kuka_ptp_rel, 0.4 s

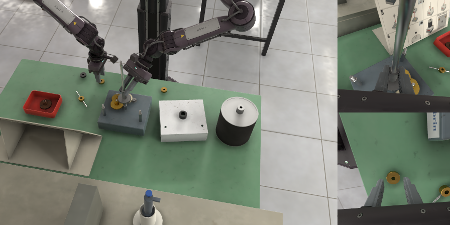R joints 71 42 -116 109 -56 -26 -113, 331 -166 805, 0 0 -100, 100 -8 0, 38. L joints 69 42 -108 112 -5 -40 -94, 498 2 936, 62 -44 -64, -58 -82 0, 17. Torso joints 817. Base. Camera 1376 309 2025, -59 -8 -80, -18 98 4

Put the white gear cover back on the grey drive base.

L: PTP_REL {A1 -2.77, A2 -2.65, A3 -3.40, A4 -5.19, A5 6.79, A6 1.90, A7 -3.52}
L: GRIP(0.0)
